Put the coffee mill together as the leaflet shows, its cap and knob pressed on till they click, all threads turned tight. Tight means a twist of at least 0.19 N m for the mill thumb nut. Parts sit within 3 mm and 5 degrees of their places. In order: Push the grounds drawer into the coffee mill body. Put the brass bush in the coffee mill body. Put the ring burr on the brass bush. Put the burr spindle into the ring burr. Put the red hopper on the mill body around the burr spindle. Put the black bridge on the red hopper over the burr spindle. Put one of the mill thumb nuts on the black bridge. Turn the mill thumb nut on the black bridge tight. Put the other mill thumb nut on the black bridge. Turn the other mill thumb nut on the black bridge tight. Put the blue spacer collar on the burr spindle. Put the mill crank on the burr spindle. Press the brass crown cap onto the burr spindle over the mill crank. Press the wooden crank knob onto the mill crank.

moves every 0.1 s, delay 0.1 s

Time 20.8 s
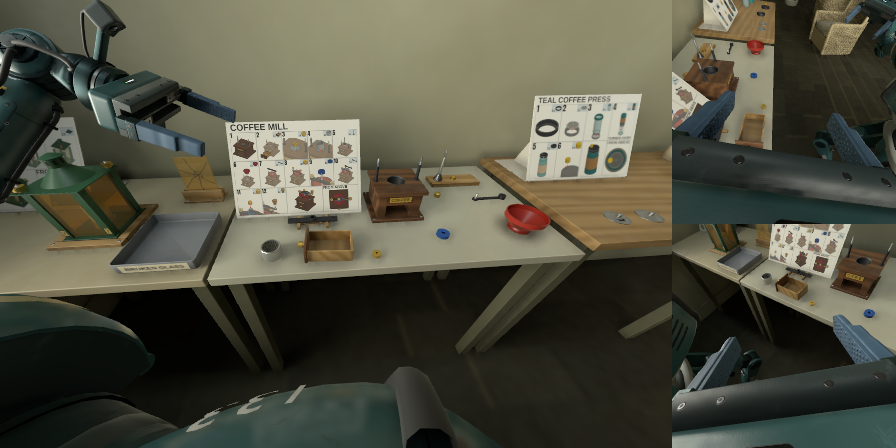C540 R571539273438547563567491573110e625573197 L456529338593537500496509400110e379553284 E516540

hold
R500497500 L500498500
R500491500e500491500 L500491500e500491500
R500483500e499484500 L500483500e500482500
R500477500e500477500 L500476500e500477500
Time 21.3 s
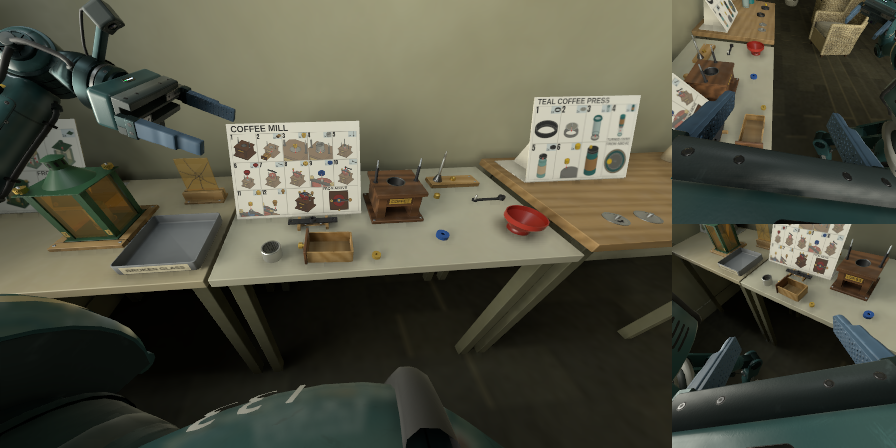C540 R571538273438547563567491573110e626574197 L456528338593537500496509400110e379554284 E516540

R500474500e502474501 L500474500e501477502
R500475500e502475501 L500475500e501478502
R500479500e501478500 L500478500e500479501
R500481500e500481499 L500481500e500481500
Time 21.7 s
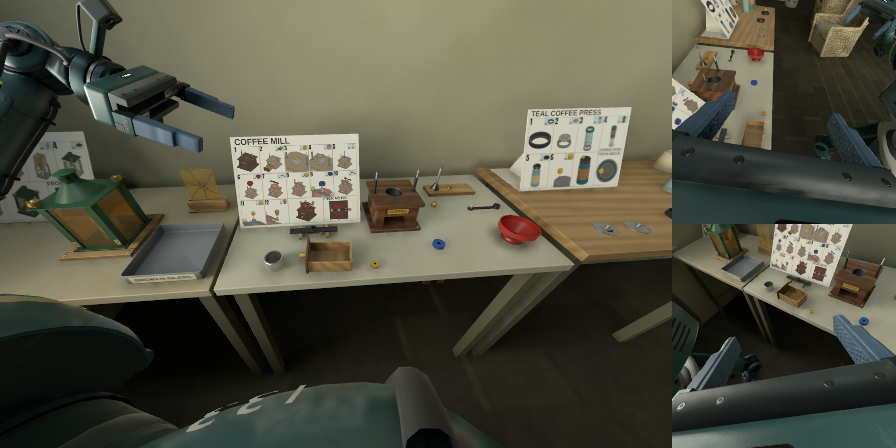C540 R571537273438547563567491573110e626571198 L456527338593537500496509401110e379552285 E516540

R500484500e498484499 L500484500e499482498
R500489500e496490499 L500490500e499484496
L500496500
hold
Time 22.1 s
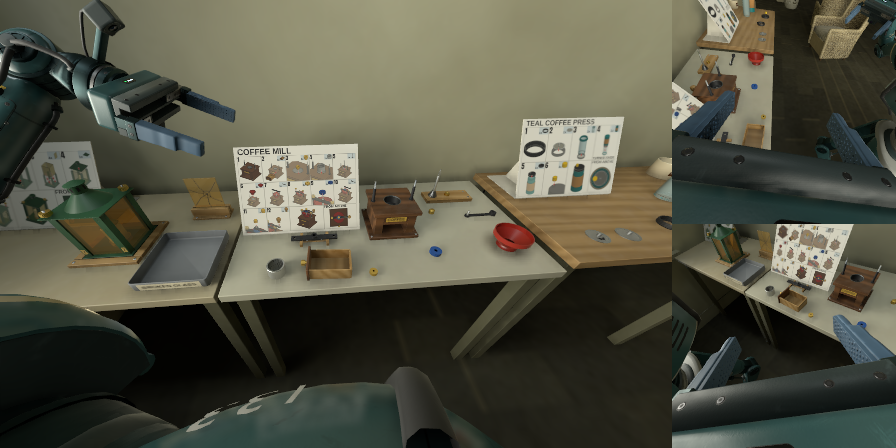C540 R571539273438547563567491573110e626573197 L456529338593537500496509400110e379554284 E516540

hold
hold
L500499500
hold
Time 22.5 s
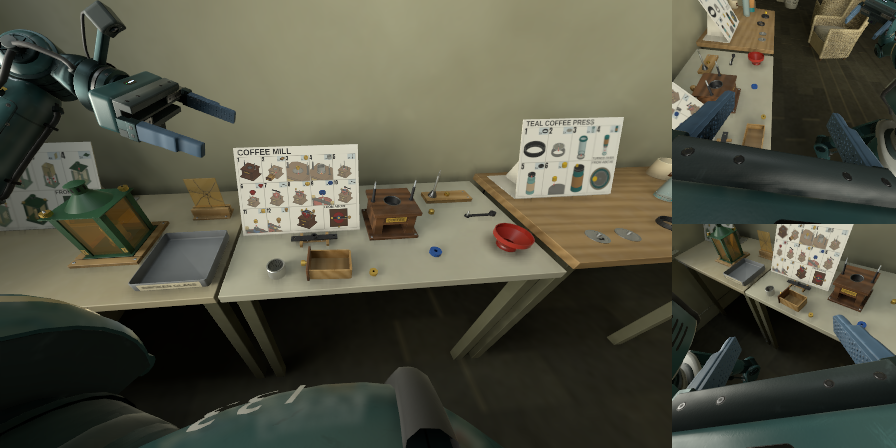C540 R571539273438547563567491573110e625573197 L456529338593537500496509400110e379553284 E516540

B502498502
B504494505
B506491509
B508488512
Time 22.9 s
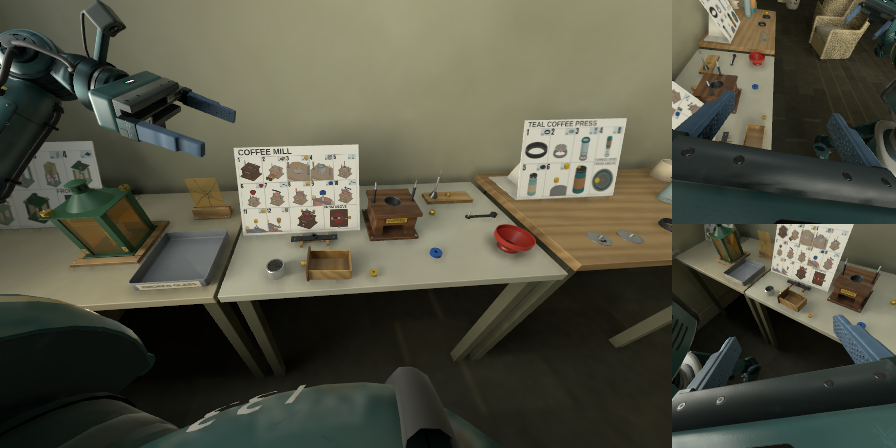C540 R571539273438547563567491573110e625573197 L456529338593537500496509400110e379553284 E516540

B510485514
B512482517
B514479520
B515476523
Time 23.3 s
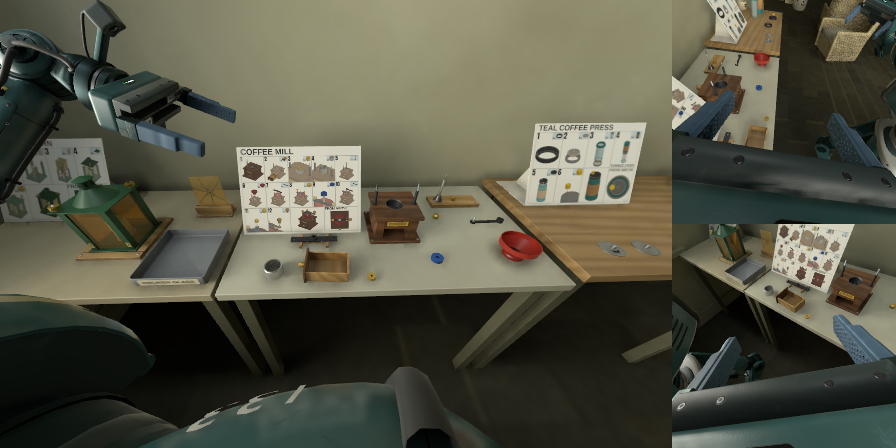C540 R571539273438547563567491573110e625573197 L456529338593537500496509401110e379553284 E516540

B517474525
B519472527
B521470529
B522468530
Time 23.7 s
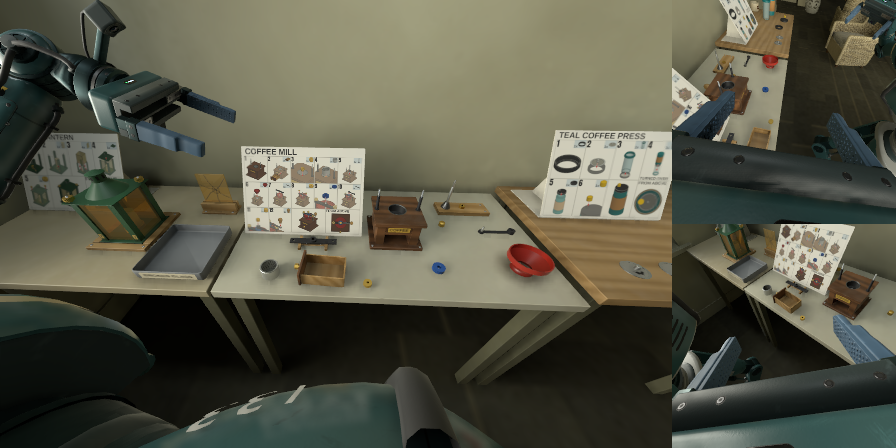C540 R571539273438547563567491573110e623573195 L456529338593537500496509400110e378553285 E516540

B523467532
B524466534
B524465535
B525463535
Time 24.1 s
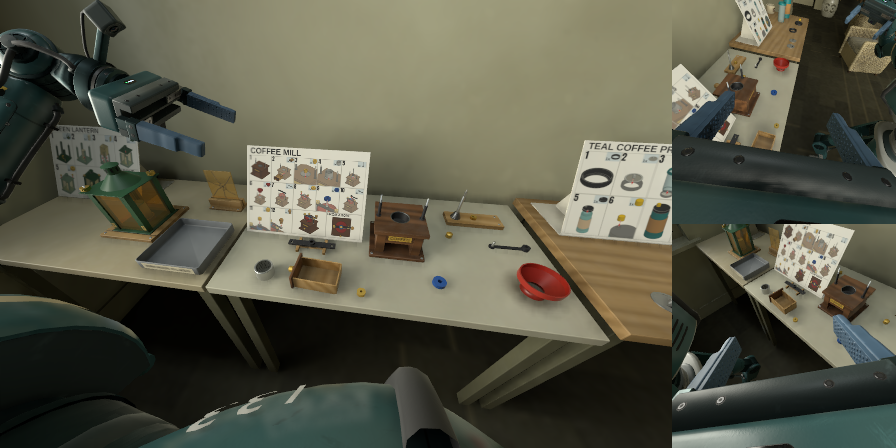C540 R571539273438547563567491573110e623573195 L456529338593537500496509400110e378553285 E516540

B526462536
B526463536
B526463536
B526463536
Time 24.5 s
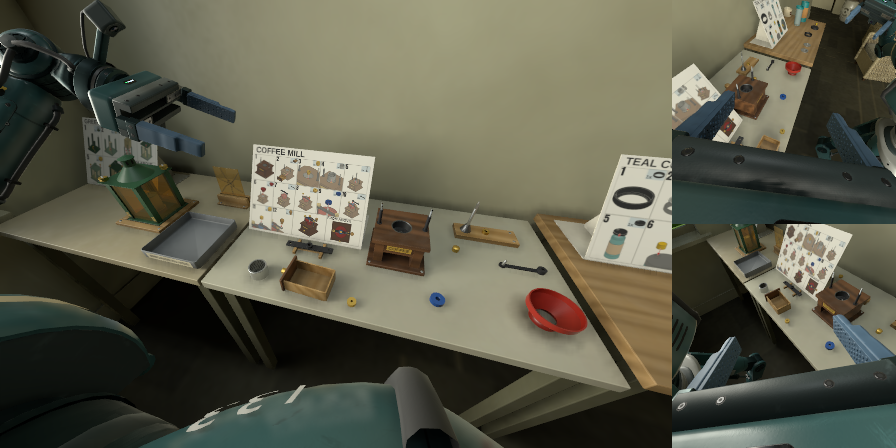C540 R571539273438547563567491573110e626573197 L456529338593537500496509400110e379553284 E516540

B525463536
B524464535
B524465534
B523467532
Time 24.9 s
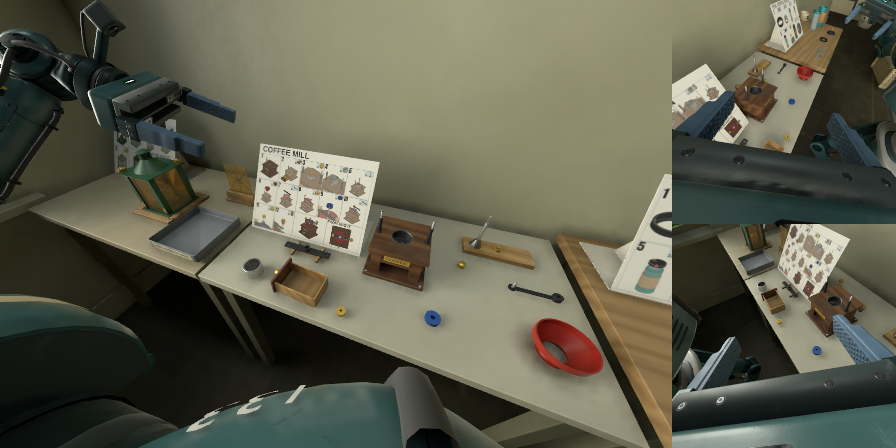C540 R571539273438547563567491574110e623573195 L456529338593537500496509400110e378553285 E516540

B522468531
B521469529
B520471528
B518474525
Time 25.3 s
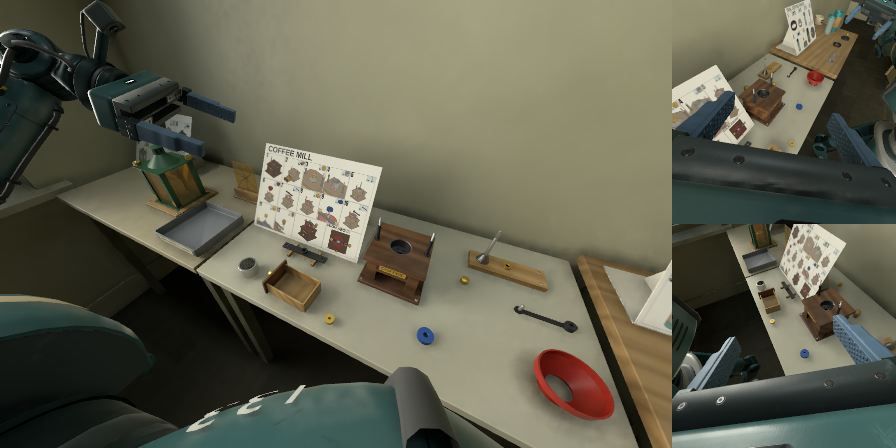C540 R571539273438547563567491573110e623573196 L456529338593537500496509400110e378553285 E516540

B516476523
B514479520
B512482518
B510485515
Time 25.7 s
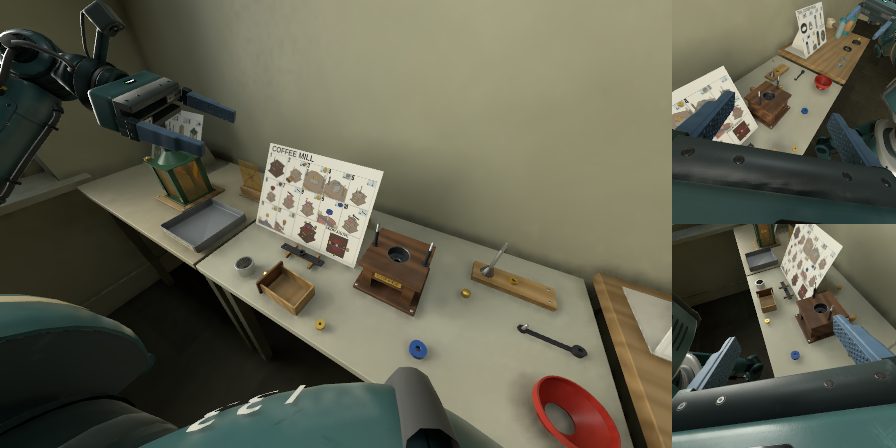C540 R571539273438547563567491574110e624573196 L456529338593537500496509400110e378553284 E516540

B508487512
B506490509
B505493506
B503497503
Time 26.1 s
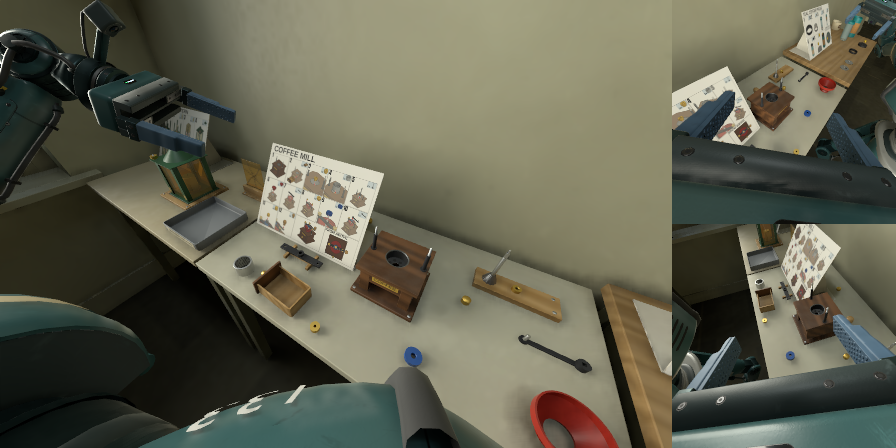C540 R571539273438547563567491573110e625573197 L456529338593537500496509400110e379553284 E516540

hold
hold
hold
hold
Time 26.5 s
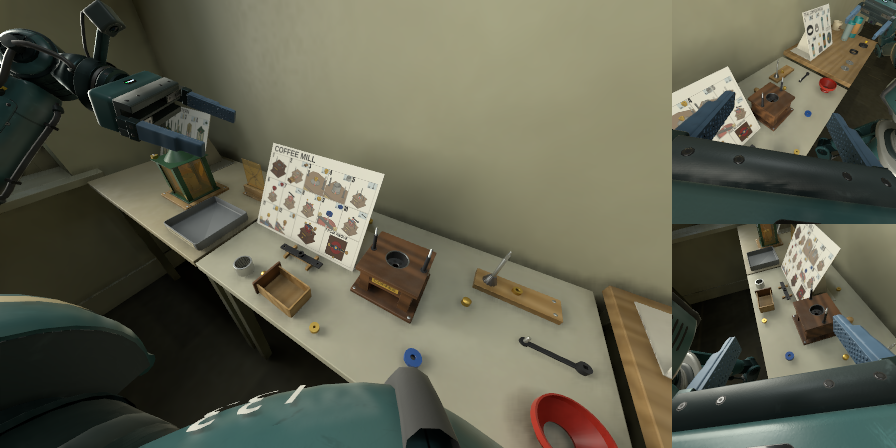C540 R571539273438547563567491573110e625573197 L456529338593537500496509401110e379553284 E516540

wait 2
E497500
E480501
E454503
E434504
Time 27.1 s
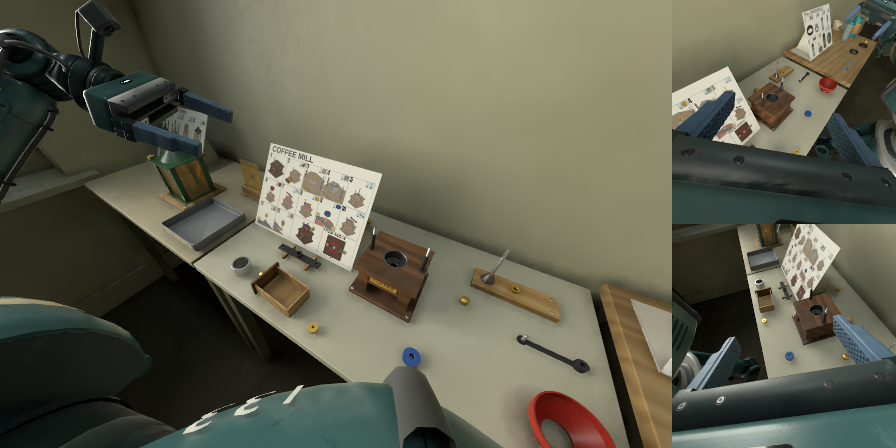C540 R570539274436547561566491575110e626573200 L453529337593537502499509400110e378553281 E515540

E433504
E454502
hold
hold
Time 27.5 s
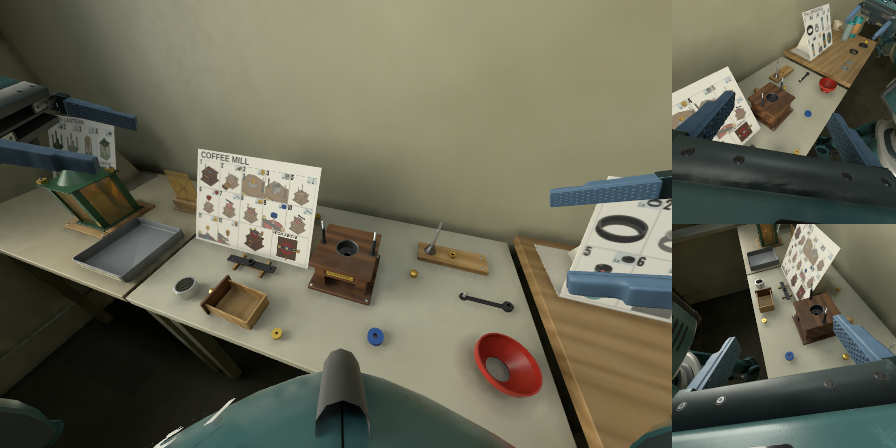C541 R555539291422547543544491589110e629573234 L426528321589537526524509403110e368553247 E500541

hold
hold
hold
hold
R505505509499504498500 L501511500500502503494
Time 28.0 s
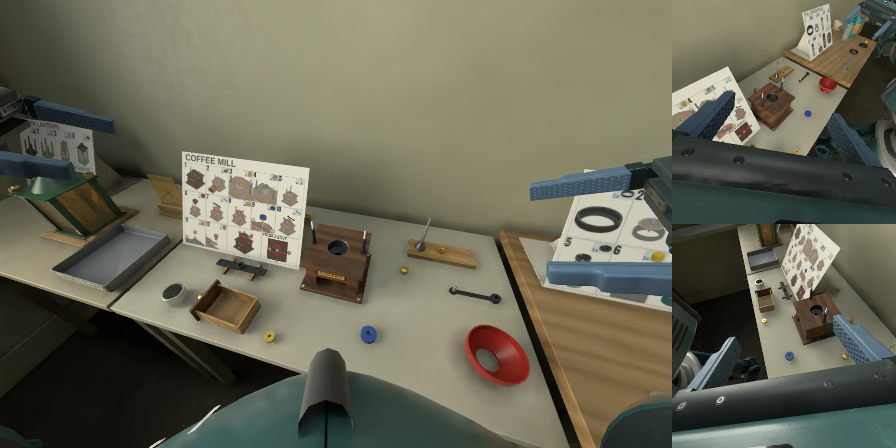C541 R553539292421547540541491591110e629573238 L424528319588537529527509404110e368553243 E498541

R510510519498508496500 L501523501500504506500
R514515529497513494500 L502536502499507509500
R516520537496517493500 L502546502499509513500
R513522542494519492500 L502551502499510514500
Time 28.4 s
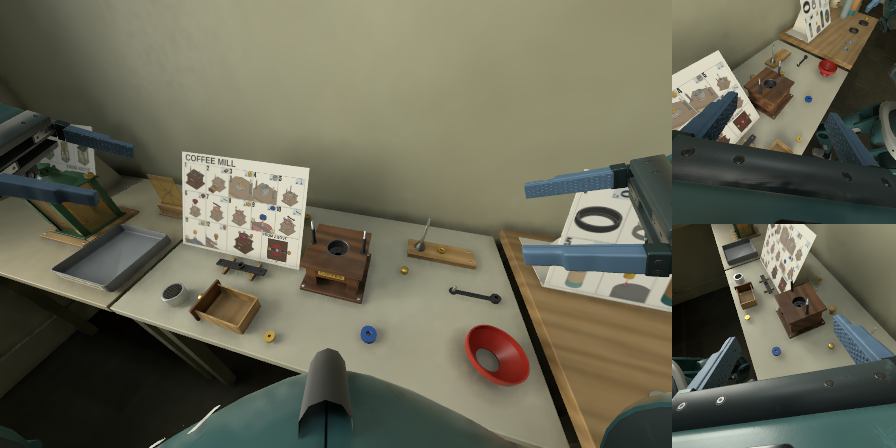C541 R558544302432553550554491584110e630570237 L424541320586547521518511402104e368555245 E498541

R509523545493520492500 L502553501498510514500
R502524544493520493500 L501553502498510515500
R495524540493520493500 L501551502499510515500
R488523531492521494500e496409526 L501547502499509513500
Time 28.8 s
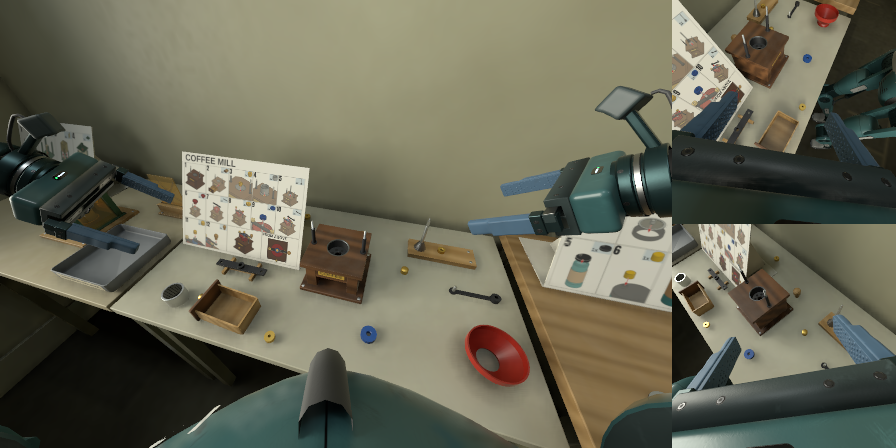C541 R560554322455566560575492566110e635551239 L425564321576565508501511401104e370560249 E498541

R481523523491522495500e482414540 L500546501499508512500
R475526513490523496500e470429551 L500546502499509513500
R474529502488525497500e460441554 L501549503499509514500
R479531492487527498500 L500551503499510515500
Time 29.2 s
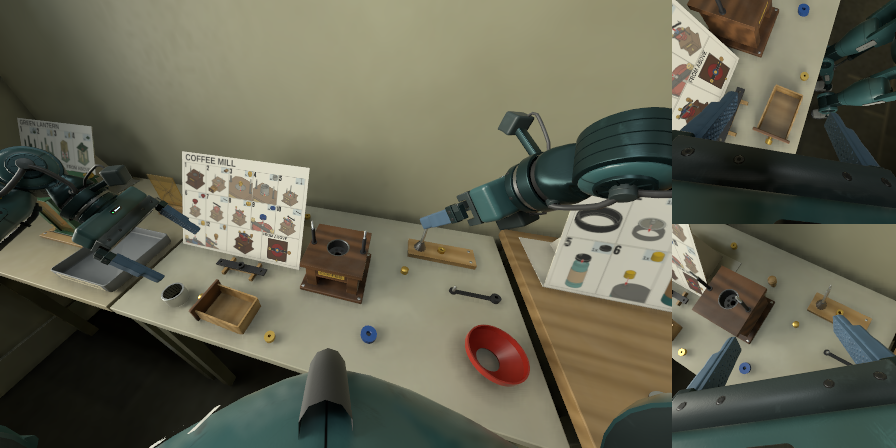C541 R551565330481578560592493538110e628514256 L425585321562579497485508401104e373565254 E498541

R487531483486528500500 L499552502499510515500
R493530478486528502500 L500550502500509513500
R498529476487528503500 L501546502500507511500
R500525483489524503500 L500539501500505507500
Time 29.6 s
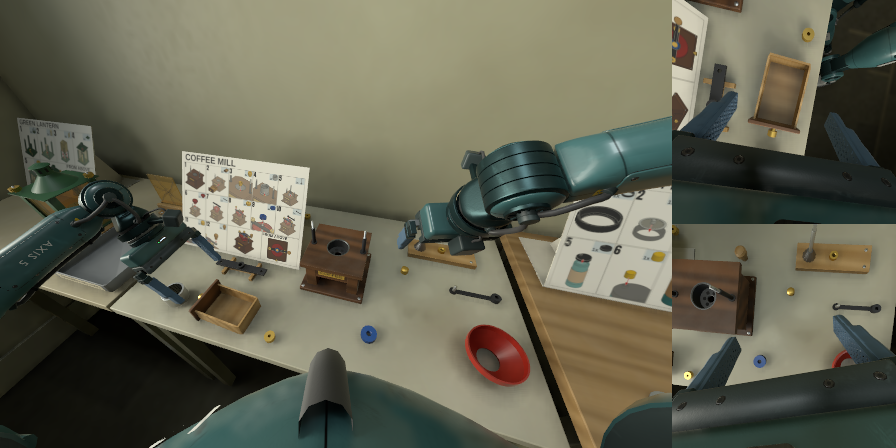C541 R546579323503589545600498497110e610499274 L425607323543589488470502405104e378571259 E498541

R498519495491518503500 L500528500500502503500
R497512502494511503500 L500517500
R498505503498504501500
hold
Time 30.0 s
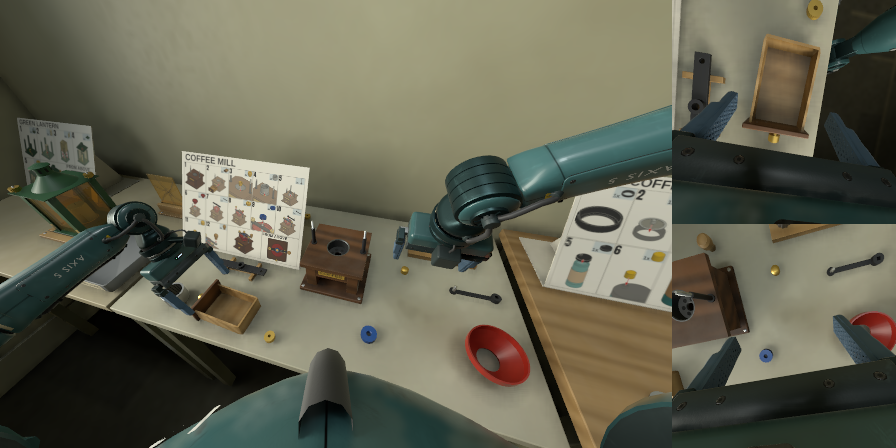C541 R545586320509594533597500474110e604499282 L425618323539591486467500406104e380575260 E498541

hold
hold
L499508501
L499516501
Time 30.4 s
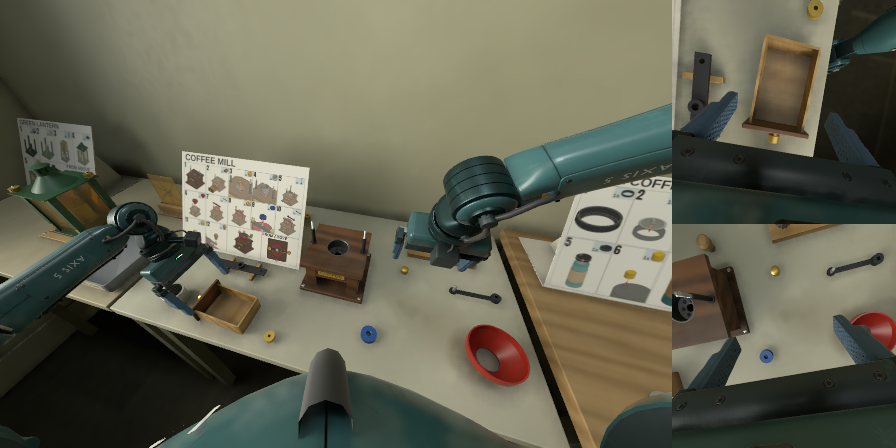C541 R545586321509594533597500474110e603499282 L425619323539591487467500405104e380575260 E498541

L500521500
L499523500
L500522500
L500520500
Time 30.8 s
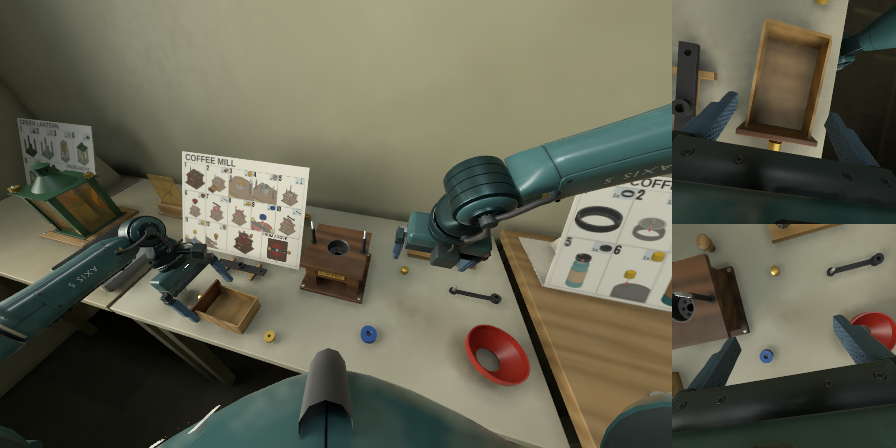C541 R545586321509594533597500474110e603499282 L425628323539591487467500405104e381578259 E498541

L500516500
L500512500
L500506500
hold
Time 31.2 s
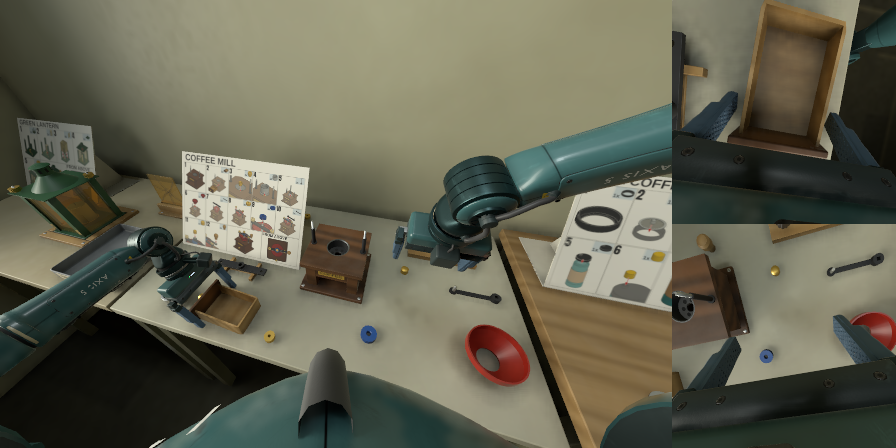C541 R545586321509594533597500474110e603499282 L425635323539591487467500405104e382580259 E498541

hold
L500500500500499500460
L500500500500499500460
L500499500500500500460
L500499500500500500460
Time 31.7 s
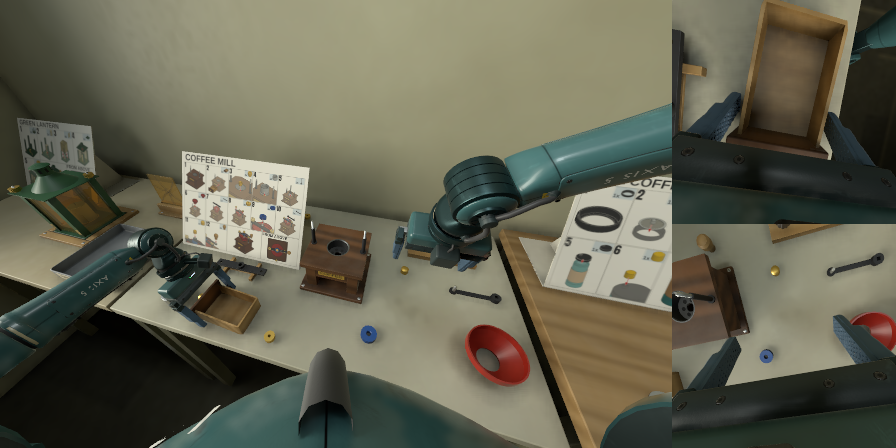C541 R545586321509594533597500474110e603499282 L425635323539591487468500405093e382580258 E498541

L500500500500500500460
L500500500500500500490
L500498500500500500490
L500489500500500500490
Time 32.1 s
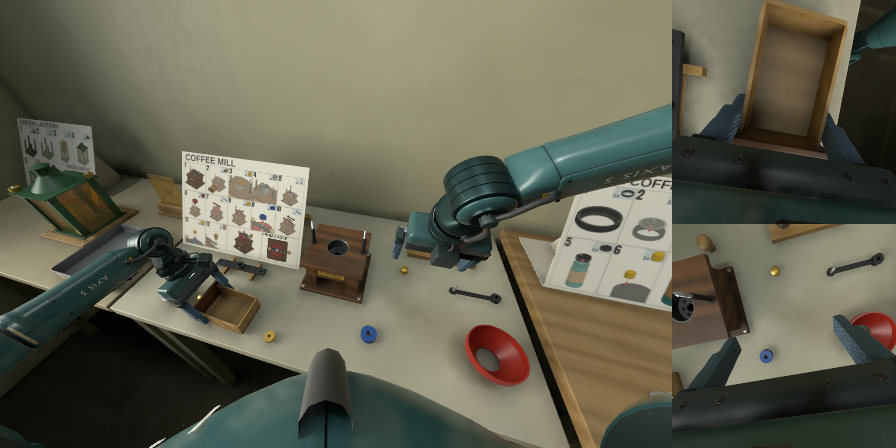C541 R545586321509594533597500474110e603499282 L425634323539591487468500405081e382580259 E498541

L501477500
L508468498500496500500
L518466495500490500500
L530477491500479500500
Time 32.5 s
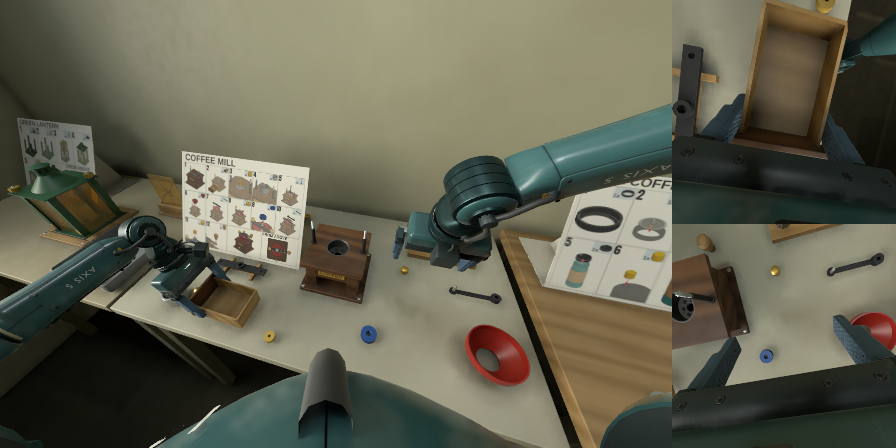C541 R545586321509594533597500474110e603499282 L429622322539592490475500403081e380576258 E498541

L540491488500470499500
L545498487500466499500
L548501486499465500500e507516493
L549502485499465500500e515524498
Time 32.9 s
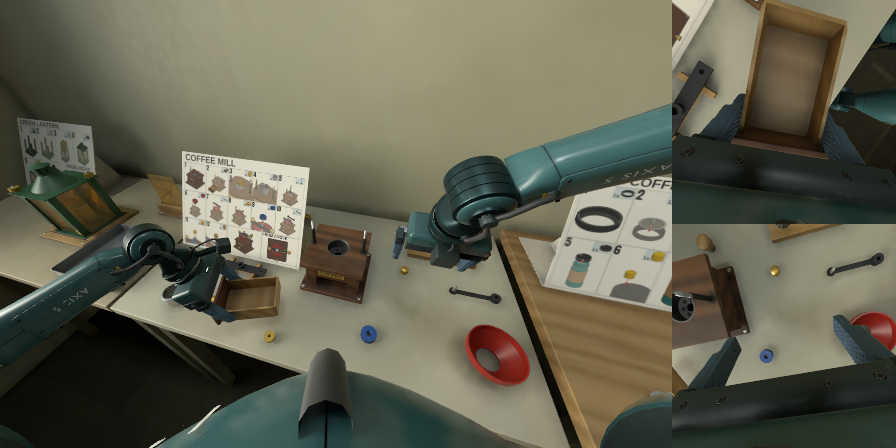C541 R545586321509594533597500474110e603499282 L448620317538592510524500403081e380580253 E498541

L548502486500465499500
L547502486500465499500
L547502485500465499500
L546501486500466499500
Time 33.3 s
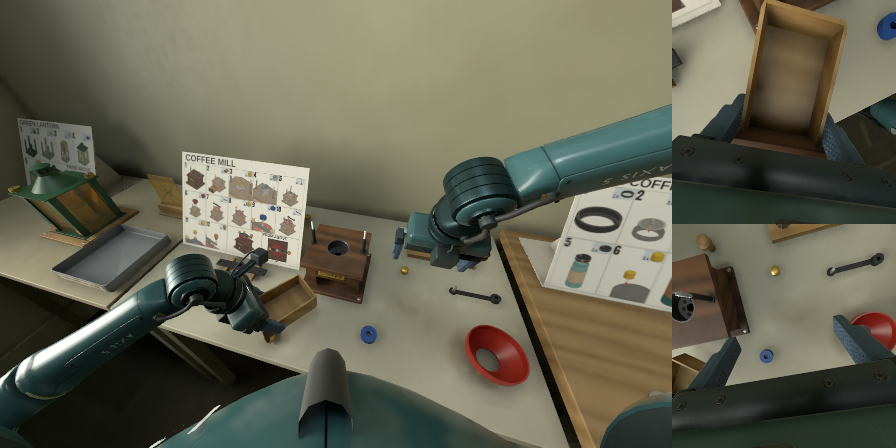C541 R545587321509594533597500474110e603499282 L467622311530592526566500424081e389590255 E498541

L544502486499466500500e555533517
L541505490499468500500e550520524
L536508496500473500500e539507528
L523513504500484500500e520497523
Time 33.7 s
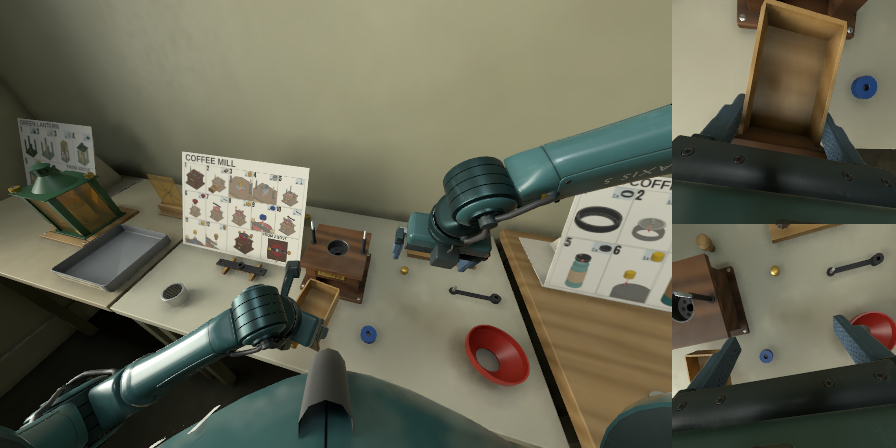C541 R545587321509594533597500474110e603499282 L486624306514592537594500465081e411604263 E498541

L510514511e503492515
L502509509e496494507
Le497498502
hold
